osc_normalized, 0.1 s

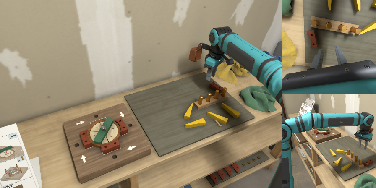R 676 78 997, 0 1 -100, -65 76 1, 35. Camera -212 538 1710, 74 -8 -67, -11 -99 -1

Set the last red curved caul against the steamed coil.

[0.036, -0.079, -0.070, -0.006, -0.010, -0.055, 0.35]
